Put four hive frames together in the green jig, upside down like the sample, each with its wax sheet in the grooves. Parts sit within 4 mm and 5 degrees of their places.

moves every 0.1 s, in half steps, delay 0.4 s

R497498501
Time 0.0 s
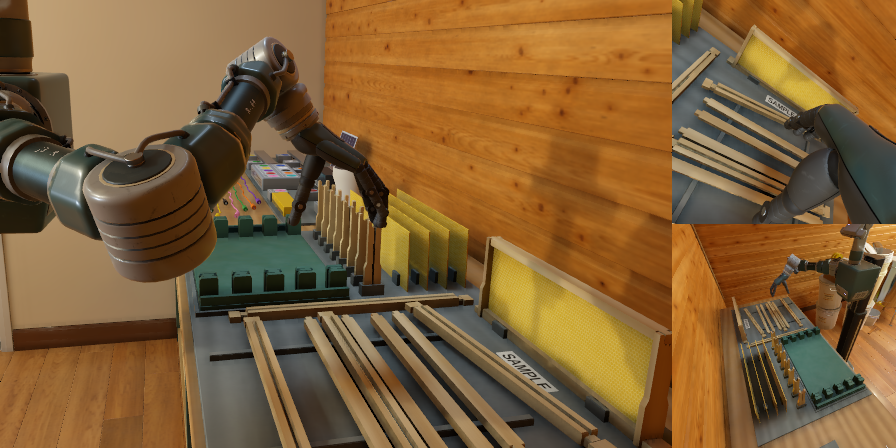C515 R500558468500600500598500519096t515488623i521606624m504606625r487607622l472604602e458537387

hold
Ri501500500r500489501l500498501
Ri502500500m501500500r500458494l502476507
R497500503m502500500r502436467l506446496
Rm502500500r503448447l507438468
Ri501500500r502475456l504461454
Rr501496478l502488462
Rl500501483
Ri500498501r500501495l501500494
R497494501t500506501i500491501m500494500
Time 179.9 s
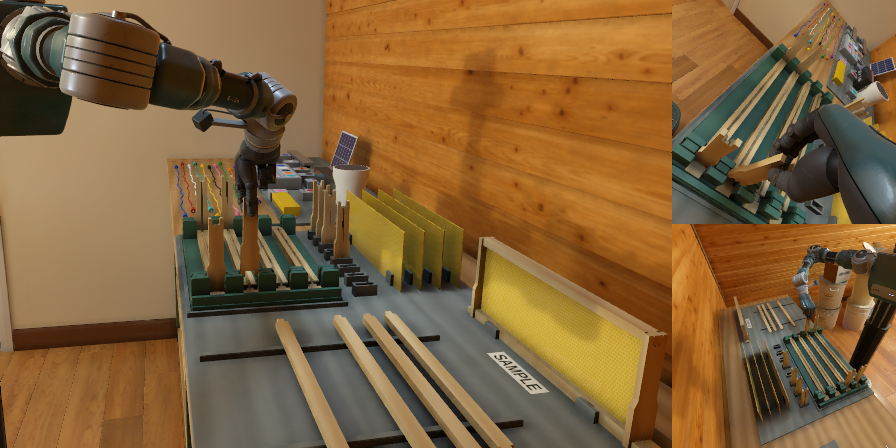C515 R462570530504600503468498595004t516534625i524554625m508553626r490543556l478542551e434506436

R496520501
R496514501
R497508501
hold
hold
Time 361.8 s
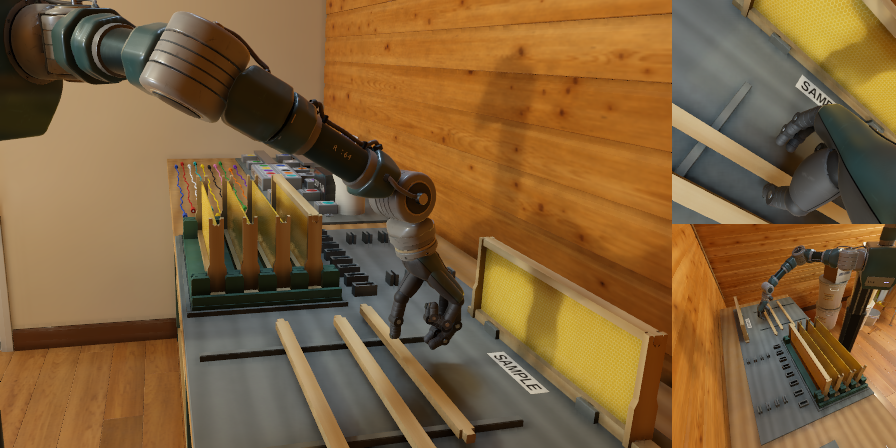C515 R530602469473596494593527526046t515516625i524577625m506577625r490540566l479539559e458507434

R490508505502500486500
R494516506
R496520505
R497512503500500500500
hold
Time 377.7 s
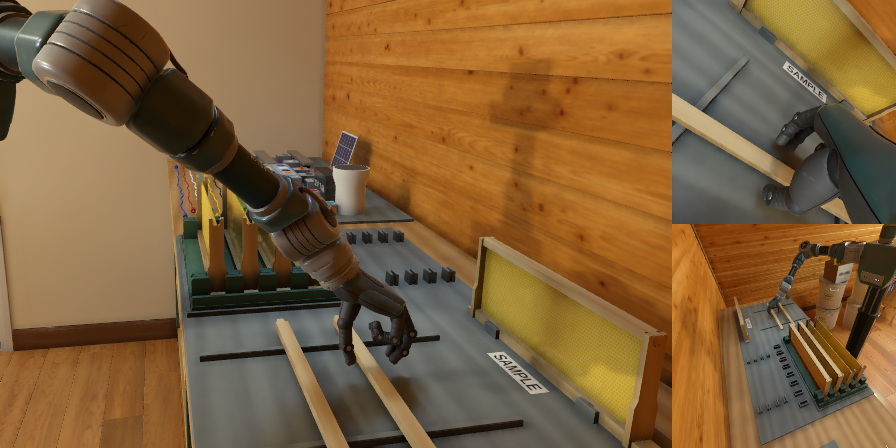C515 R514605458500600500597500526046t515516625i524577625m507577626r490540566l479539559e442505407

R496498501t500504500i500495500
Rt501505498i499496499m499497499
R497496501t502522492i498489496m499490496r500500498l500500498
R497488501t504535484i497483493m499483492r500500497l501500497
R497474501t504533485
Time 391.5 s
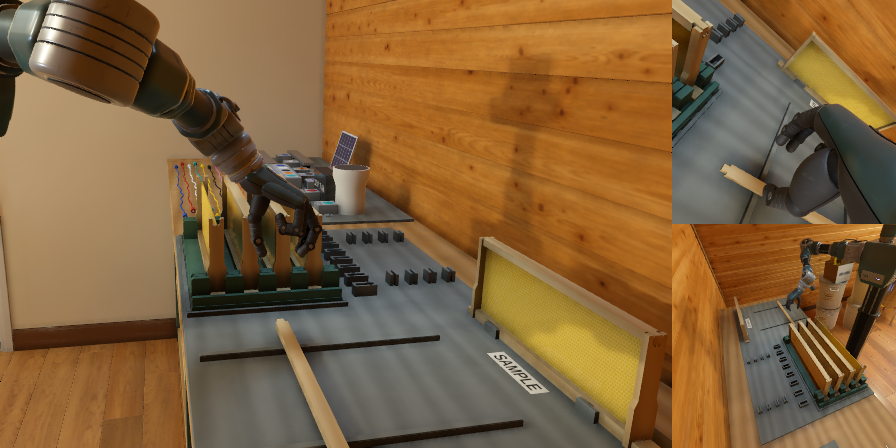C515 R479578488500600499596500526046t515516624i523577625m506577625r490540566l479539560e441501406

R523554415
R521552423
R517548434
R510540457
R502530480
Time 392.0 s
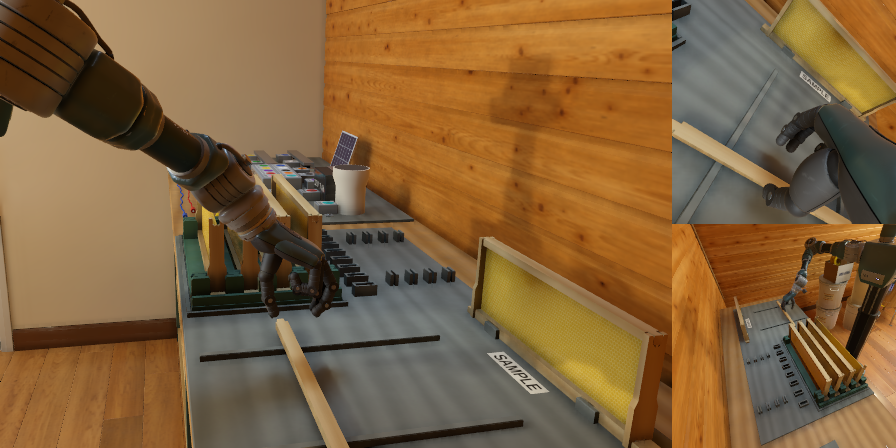C515 R486594465500600500597500526046t515516624i523577625m506577625r490540566l479539560e429503396

R499518496
R497508501
hold
hold
R501518490t500503500i501497500m500498500
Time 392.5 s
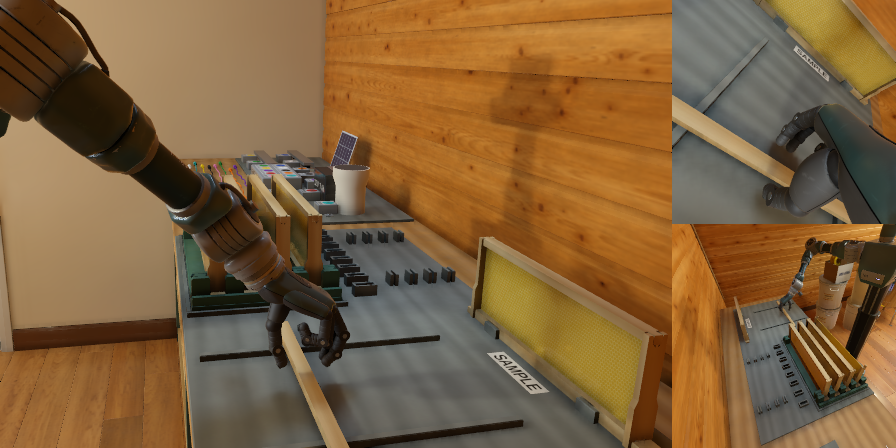C515 R490605452500600500597500526046t515516624i523577625m506577625r490540566l479539560e427503395

R505536483t500508500i501492500m500492500
R504530489502500501500t500512500i500488500m500488500
Rt500511500i500487500m500488500
Rt500510500i500494500m500493500
Rt500502500i500495500m500495500
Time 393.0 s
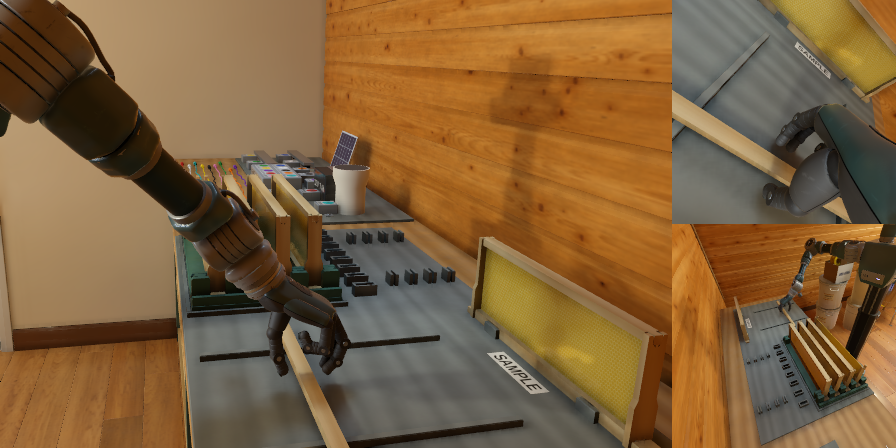C515 R490608451500600499597500526043t515517624i524576626m506576625r490540566l479539560e428504395

Rt500503500m500497500
Rt501506498i499495498m500496498
R497488501t502523492i498488496m499490495r500501498l500501498
R497474501t504536483i497482492m499484491r500500497l501500497
R495450503m499485492
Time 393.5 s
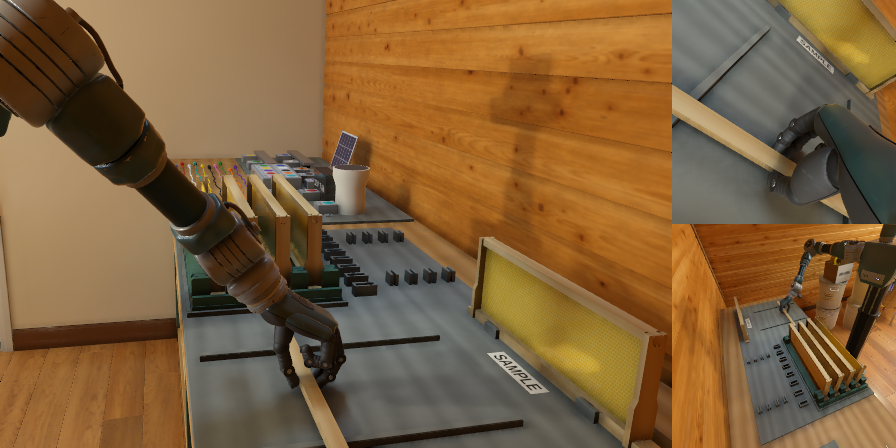C515 R490611450500600500597500526018t515529624i524563626m506563625r490540566l479539560e430504397

R494428506i497481493m499483492r500500497l501500497
R495408517m499484493r500500497
R493400529t504531486i497483493m500485493l500500498
R490400545t503527489i498484494m500486494r500500497l500500498
R490406558t503522491i498486495m500488495l500500498
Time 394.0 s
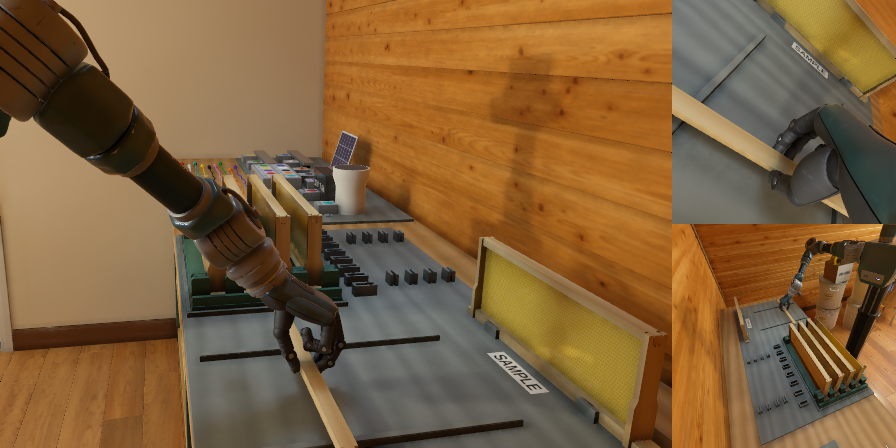C515 R491603450500600500597500526014t515532623i524561625m506561624r490540563l479539557e427503394

R488416572499500502500t502519493i499489496m499490496r500501497l500501498
R486428582t502516495i498490497m500492497l500501498
R485438592t502515496i498491497
R485446598r499501499l500501499
R484452602i498492497m499493497r499501499l500501499
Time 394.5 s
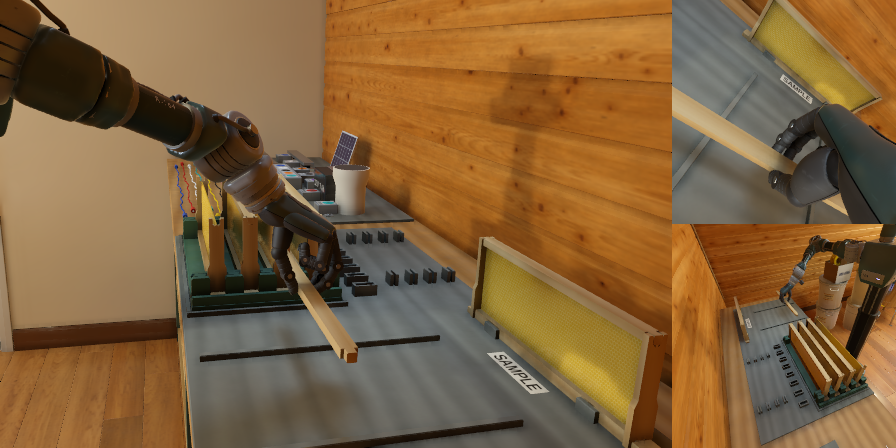C515 R489578461501600500597499526014t515532624i524561625m506562625r491540559l479539553e420500390

R482456603t502516495
R476462601r500501499l500501499
R471466602t502517494i499491497m500492497
R465470602t502520493i499490497m500491496r500502499
R461476603t502521493i499489497
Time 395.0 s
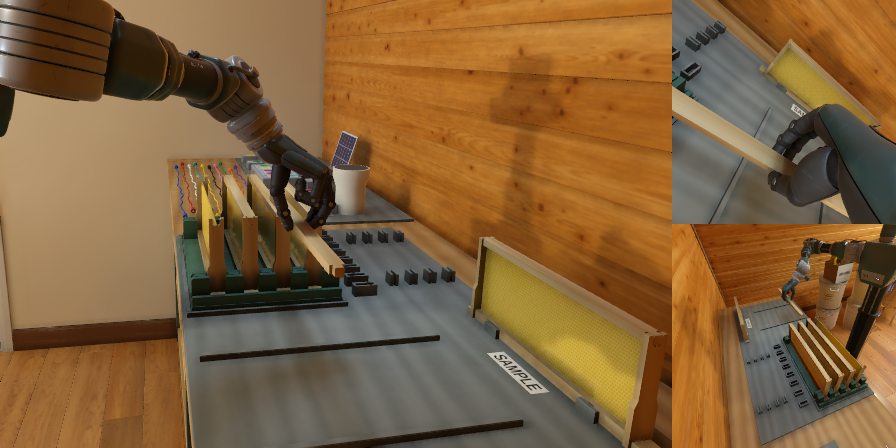C515 R486563486500600500597500526015t515531624i523561625m506561625r490541557l478541551e434501399

R457482602t502521492i498489496m499490495
R453488600m499490496
R447496599t502519493i498490496m499491496
R442502597
R437506593t502521492i499489496m499490495
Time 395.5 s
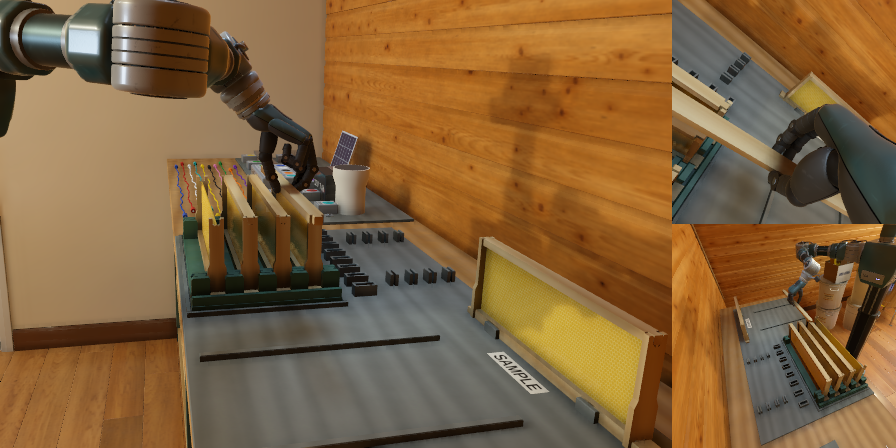C515 R478556513500600499597500526014t515531624i524561626m507561625r490543556l478542551e452502420

R435510591503500499500t503523491i498488496m499489495
R432516587t503524491
R429522584i498487496
R429524584e499436620
R429524582e492430617
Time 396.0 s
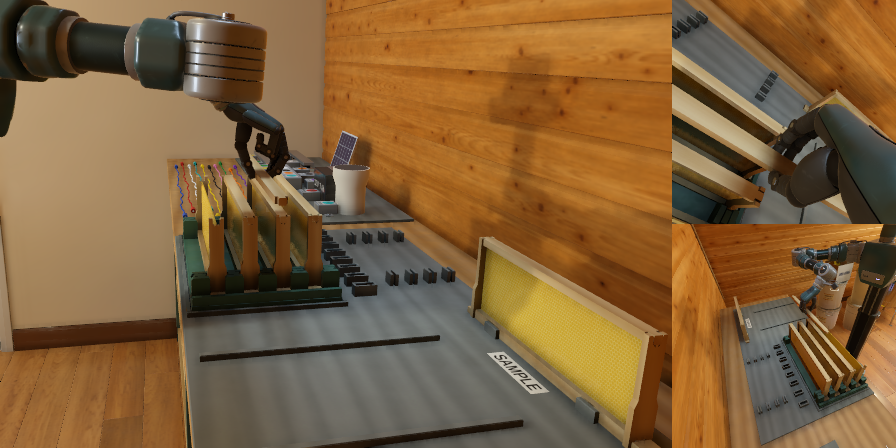C515 R464556538500600499597500526014t515531624i524561625m506561625r490543556l478542551e464505450

R432520581t502522492i498488496m500490496
R429526578499500502500t502520493i498489496m500491496
R441520567t502519493i498490496
R451516554t502518494m500492496
R468516534i499491497m500492497
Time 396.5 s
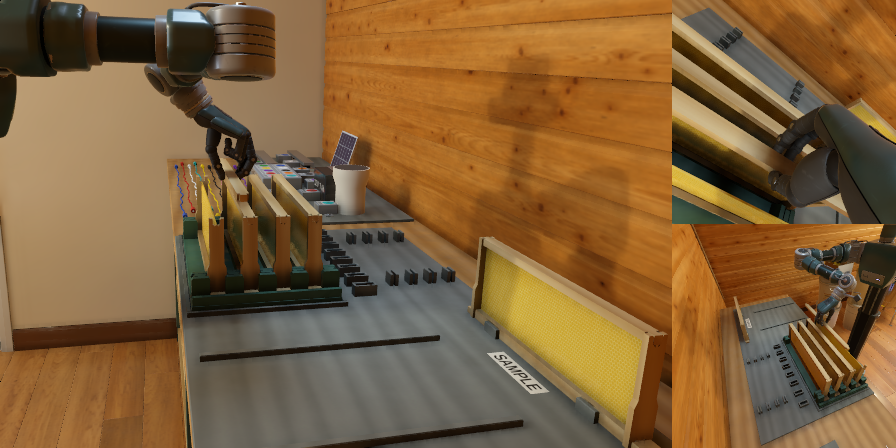C515 R446562561501600500597499526014t515532624i524561626m506561625r490543556l478542551e464500481

R482518517t502519494i499490497e488504524
Rt502520493i498489496m499491496e495500509
hold
R498500499
hold
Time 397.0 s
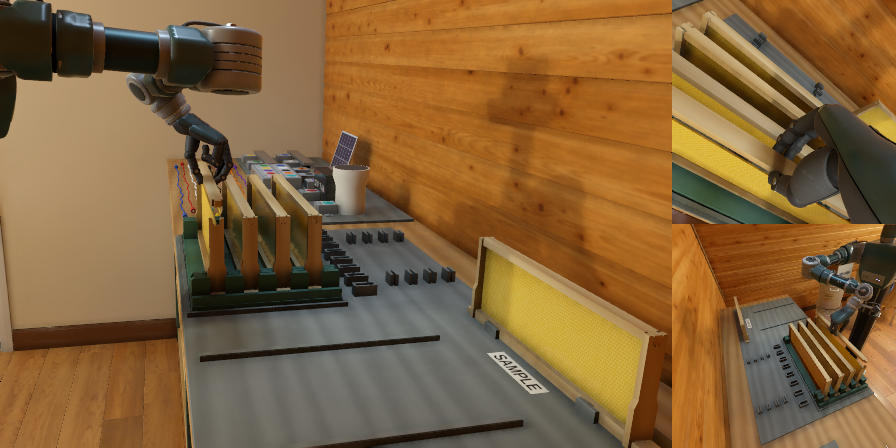C515 R434567575500600500597500526015t515531624i524561625m506561625r490543556l478542551e458506501

Rt502522492i499488496m500490496
R499502502498500499500
R499506502496502499500
R498512499
R498512499t502521492i498489496
R497508501t502520493
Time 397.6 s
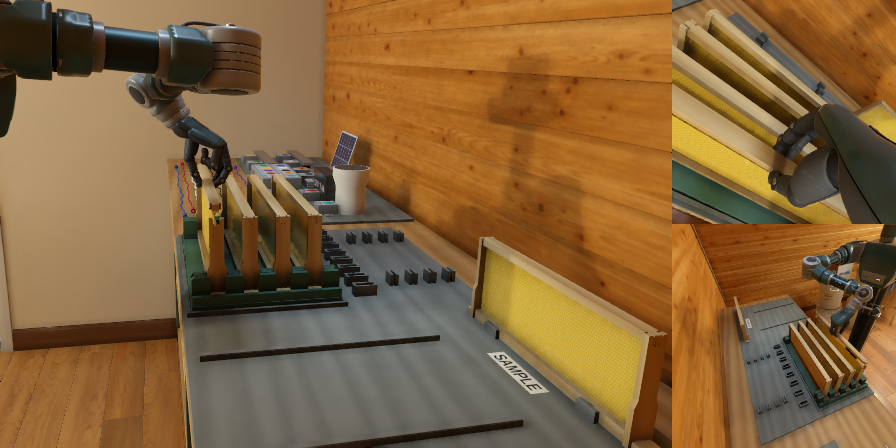C515 R434568575500600500597500526014t515531624i523561625m506561625r490543556l478542551e457506503

hold
hold
hold
R498500499501502498500t502519494i498490497m500491496
R497500501
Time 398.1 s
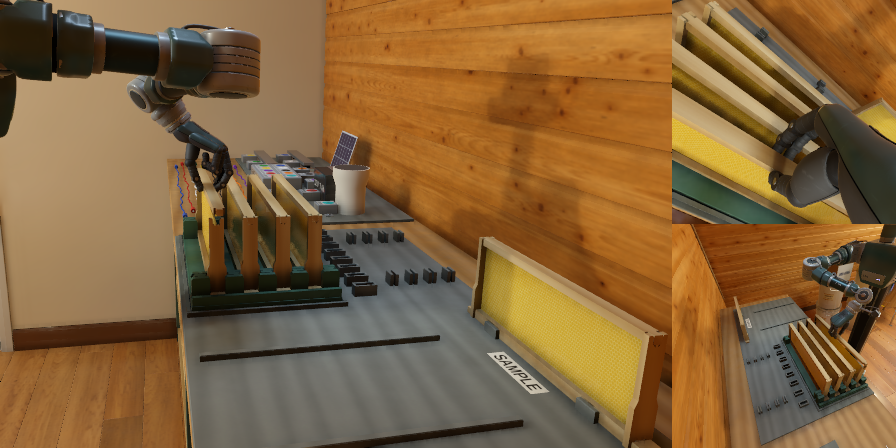C515 R434571575501600498597500525014t515532624i524561625m506561625r490543556l478542551e457507503

R496502501501502498500
R496502501501502498500t503518494m499491496
R496502501499502497500t503517494i498491497
Rt502516495i498492497m499492497
hold
Rt502518494i499491497
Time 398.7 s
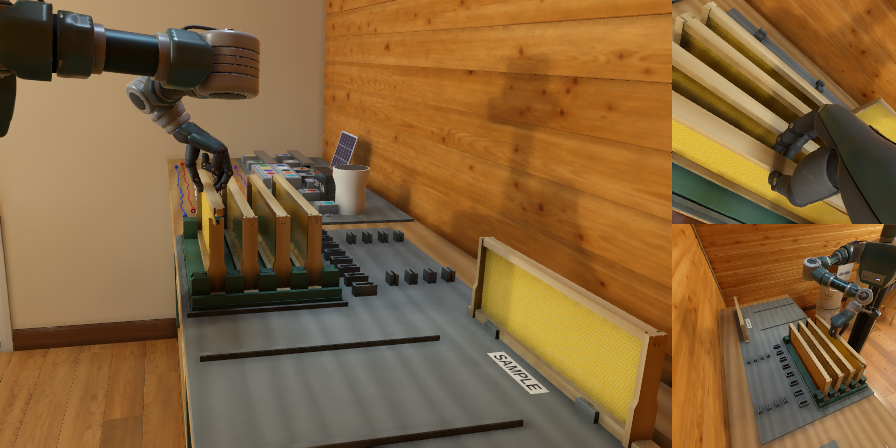C515 R434571576502600499597499524015t515531624i524561625m507561625r490543556l478542551e456508504

hold
Rt502519493i499490496m499491496
hold
R498500499502500501500i498490497
R498498499502498501500
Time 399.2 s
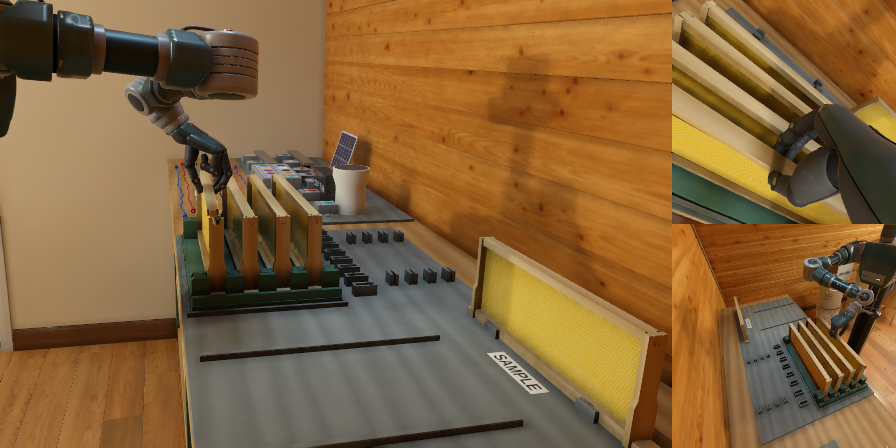C515 R434572576503600498597498523015t515531624i524561625m506561625r490543556l478542551e456508505

R498498499
R498500499502498501500
hold
R496500501500498500500t502518494
hold
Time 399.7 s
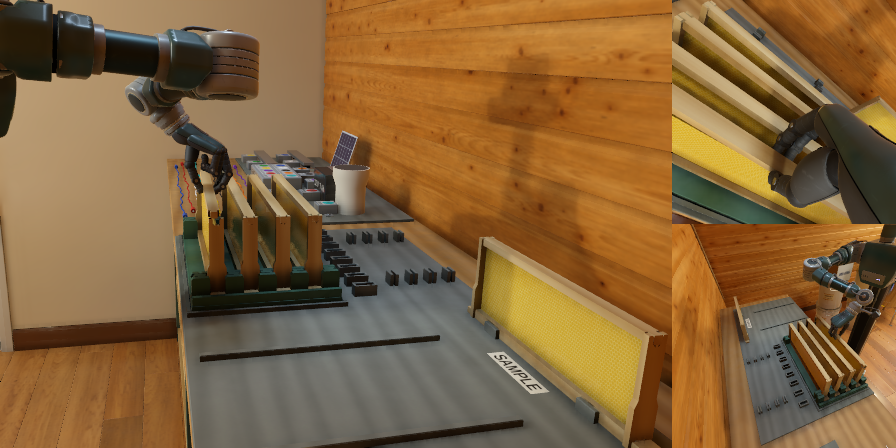C515 R434572576502600499597498523015t515532624i524561626m506561625r490543556l478542551e456508504

hold
hold
R499500502501498498500
hold
R497502501498498499500
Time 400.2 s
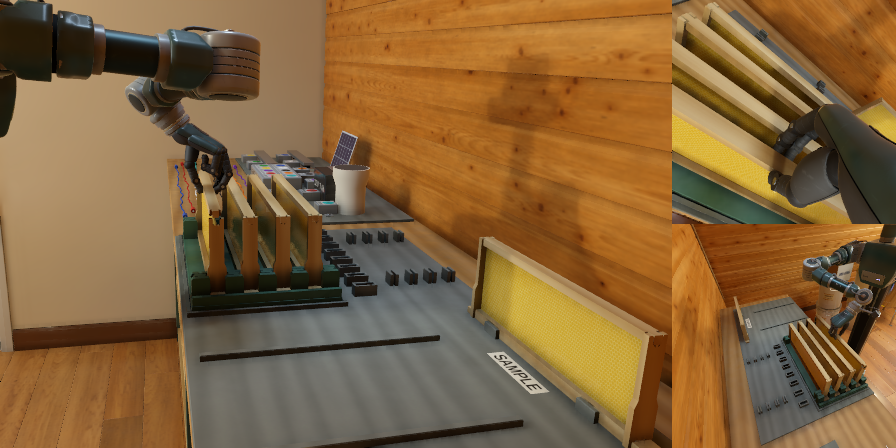C515 R434572576502600500597498525015t515531624i524561626m506561625r490543556l478542551e457508503

R496504501
R496506501
hold
hold
hold
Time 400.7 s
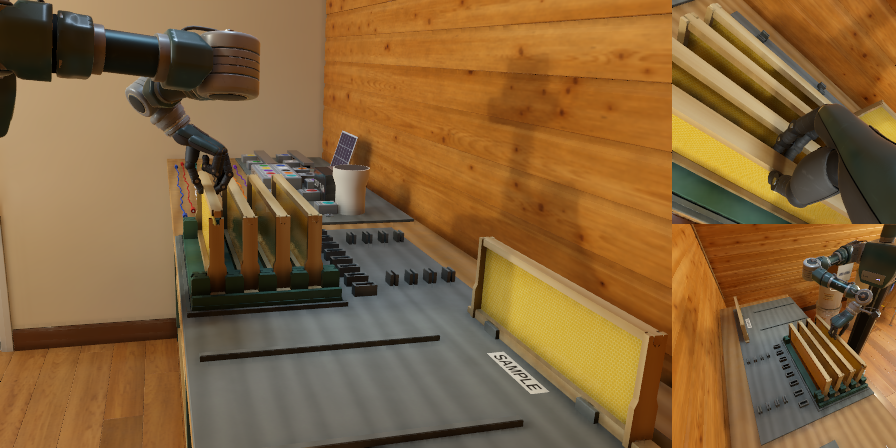C515 R435572576502600499596498526015t515531624i524561626m506561625r490543556l478542551e457508504

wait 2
R496502501500502500500
R496504501
R497506501502500501500
R498504499
R498502499
hold
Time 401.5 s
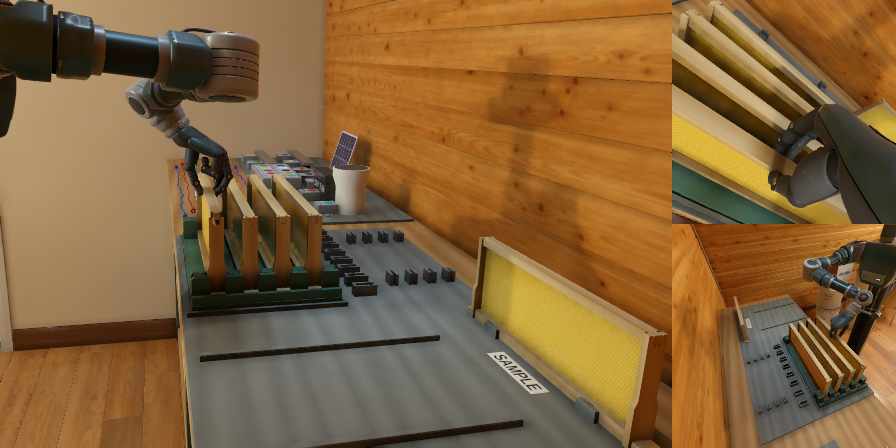C515 R434573576502600499597498525015t515531624i524561626m506561625r490543556l478542551e456509504

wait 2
R498502499
R498504499
R498506499
R496504501
R496502501
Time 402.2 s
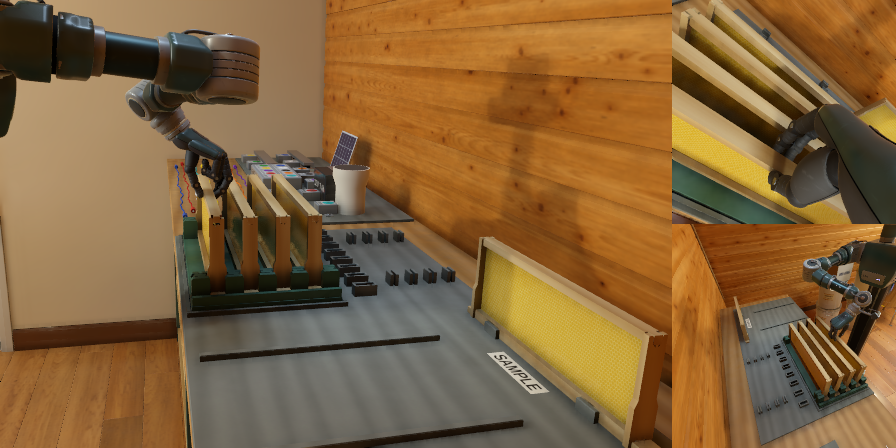C515 R434574576502600500597498526015t515531624i524561626m506561625r490543556l478542551e456509504

hold
hold
Rt500509497i499495498m500496498
R497502501t500501500i500499500m500499500
Rt500499500i500501500m500501500
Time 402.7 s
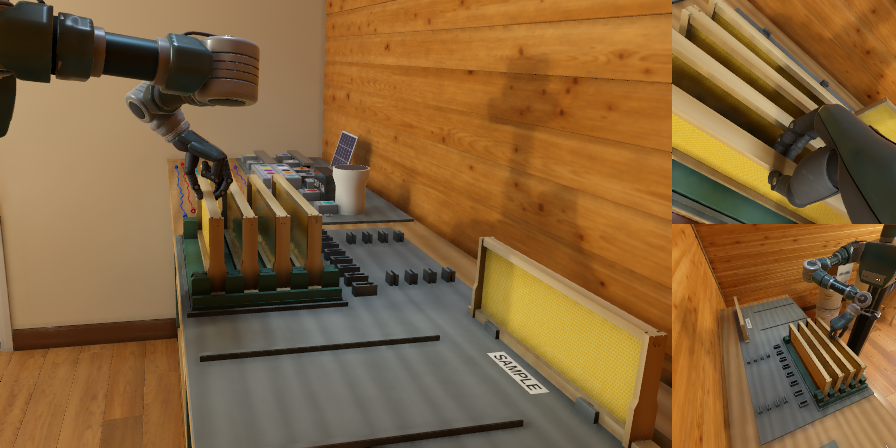C515 R434575576502600500597498526015t515531624i524561626m506561625r490543556l478542551e456510504

Rt500499500i500502500m500502500
Rt500499500i500503500m500503500
Rt500498500i500503500m500503500
Rt500491500i500510500m500508500r500498504l500499503
Rt500486500i500514500m500513500r500499503
Ri500513499m500513500r500498507l501498506
Rr500500504l500499504
Ri500503500r500500504l500500503
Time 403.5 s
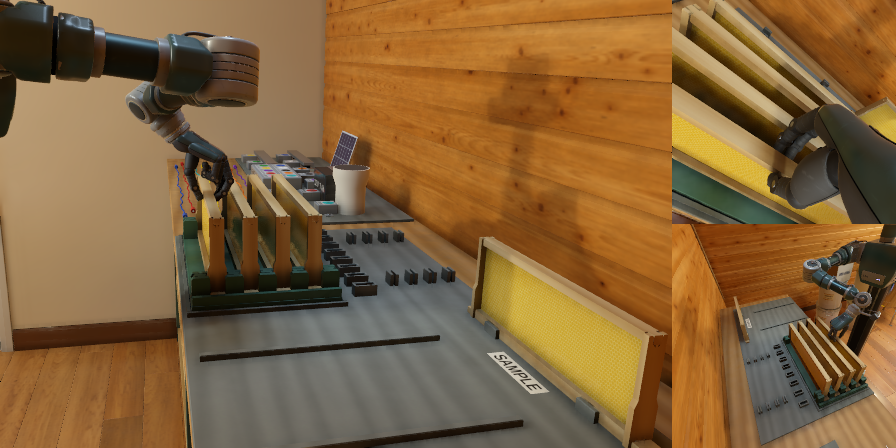C515 R434575576502600500597498526021t515529624i524564626m506564625r490543556l478542551e456510504

Rr500500502l500500502
Rr500500502
Rm501501500
Rr500500502l501500501
Rr500499501
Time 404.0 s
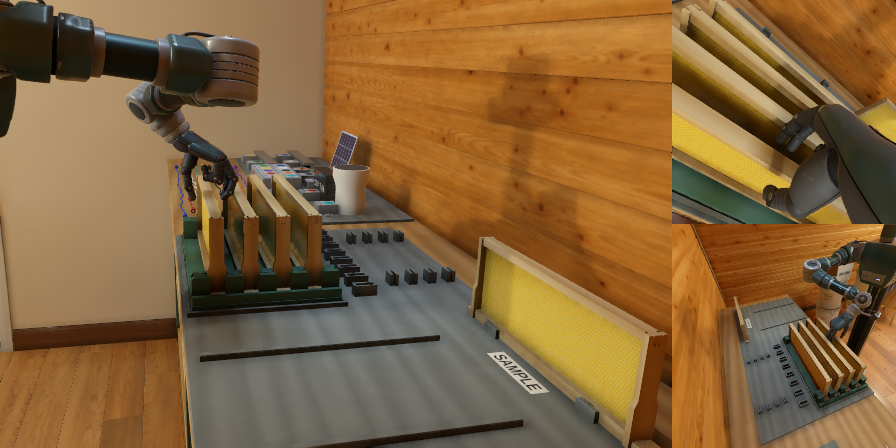C515 R434575576502600500597498526049t515515624i524579625m506579625r490541563l478540557e456510504

Rr500499501
Rr500499501l500499501
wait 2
R498494499
R498486499m499501501
R496472499
R494456500e501472503
R486448498m500499500
R477450495
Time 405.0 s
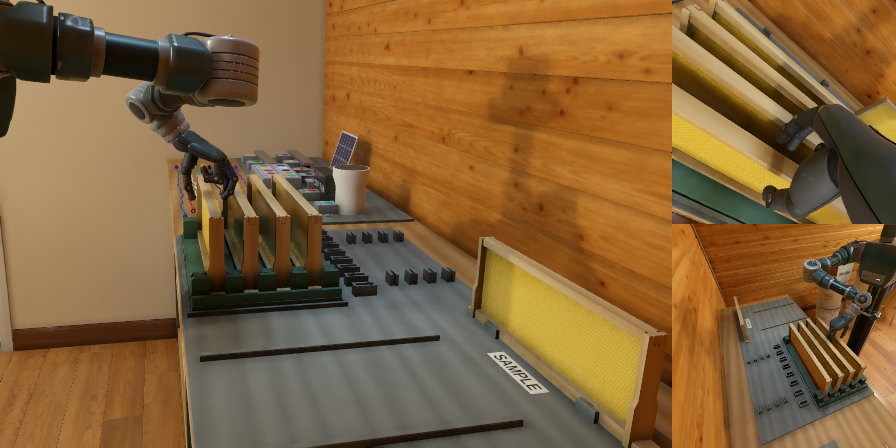C515 R434575576502600500597498526050t515514624i524579626m507579625r490540566l478539559e456510504

R465448491
R457436490
R457434490
R464444493e486408517
R475462494e486400512
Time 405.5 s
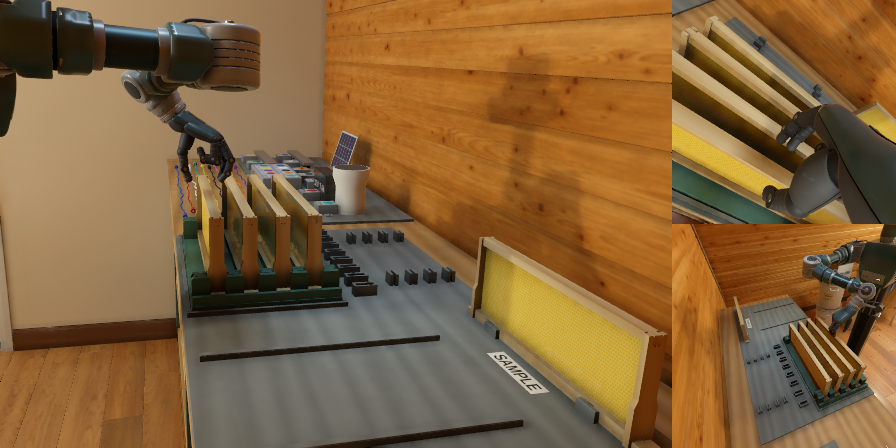C515 R432564575502600500597498526050t515514624i524579626m506580626r490540566l478539559e457504504

R484480497e490440505
R490502499e495480503
R497514501e494488504
R498514499e497494503
hold
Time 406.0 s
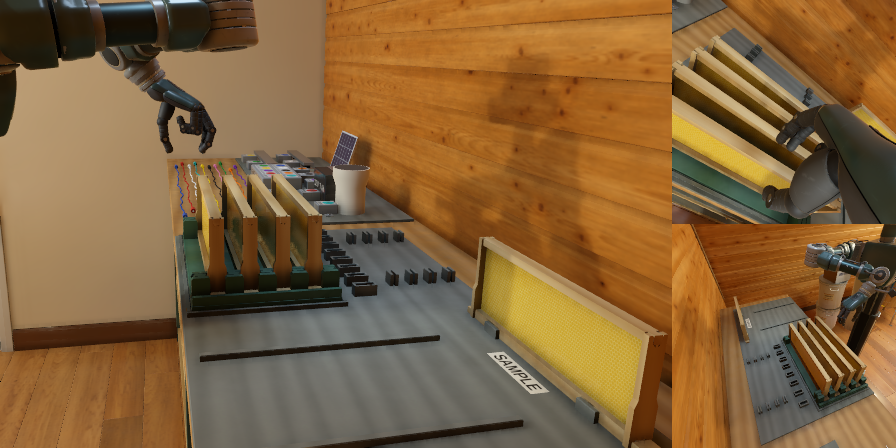C515 R423550573502600500597498526050t515514624i524579626m506579626r490540566l478539559e454488508

hold
hold
hold
hold
hold
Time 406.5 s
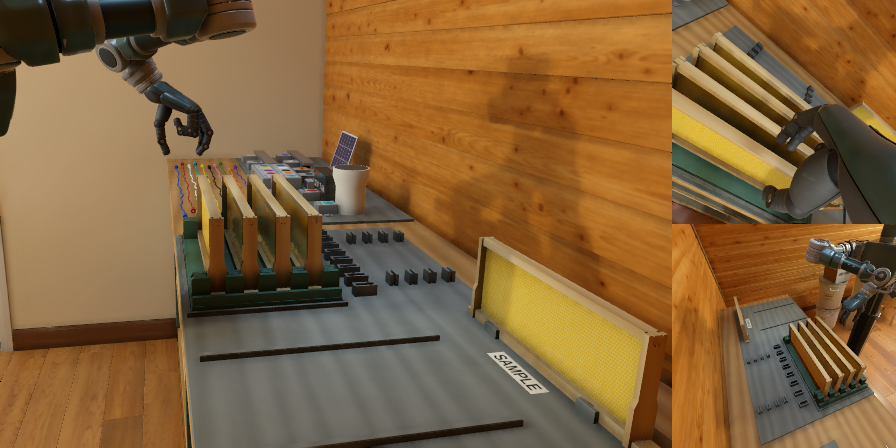C515 R423551573502600500597498525050t515514624i524579626m506579626r490540566l478539559e453485509

hold
hold
hold
hold
hold
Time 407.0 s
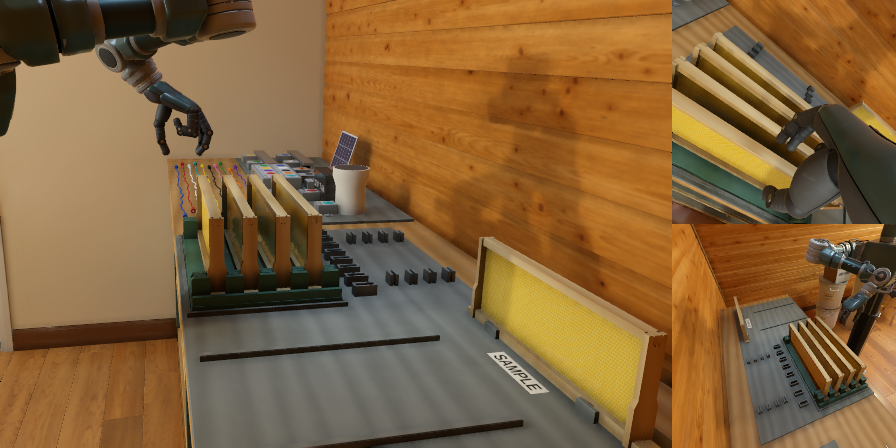C515 R423551573502600500597498525050t515514624i524579626m506579626r490540566l478539559e453485509

hold
hold
hold
hold
hold
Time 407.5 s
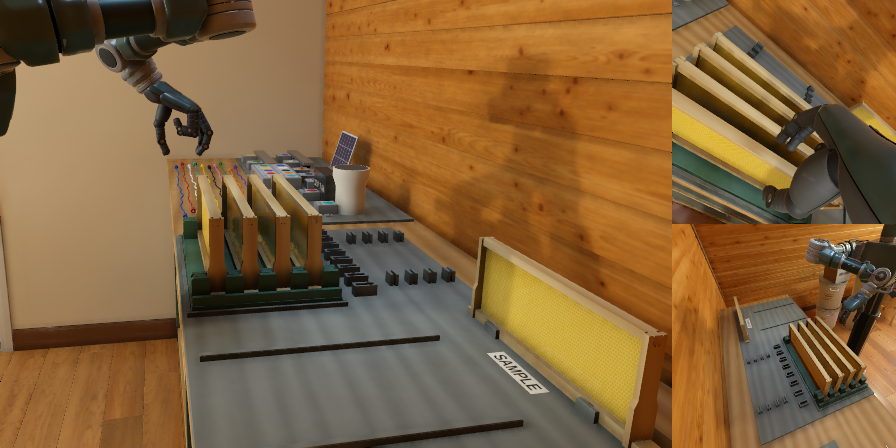C515 R423551573502600500597498525050t515514624i524579626m506579626r490540566l478539559e453485509

done
